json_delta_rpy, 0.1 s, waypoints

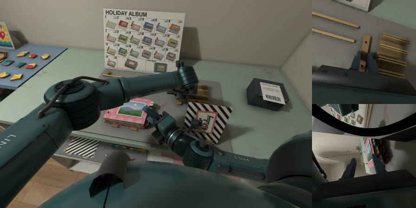R 390 -66 87, 89 41 -19, -10 -22 -97, 47. L 511 -232 34, 51 -20 -84, -37 -93 -1, 20. Base. Head -14 49. Camera 105 -19 470, 64 -16 -75, -25 -97 0

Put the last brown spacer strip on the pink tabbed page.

{"right": {"position": {"x": 0.2, "y": 0.8, "z": 0.1}, "rotation": {"roll": 0.2, "pitch": -0.2, "yaw": 0.0}}, "left": {"position": {"x": -0.1, "y": 11.9, "z": 11.9}, "rotation": {"roll": 0.0, "pitch": -0.4, "yaw": -0.5}, "grip": 0.00}, "base": {"forward": -0.1, "left": 0.1, "turn_left": 0.0}, "head": {"pan": 0.1, "tilt": -0.1}}
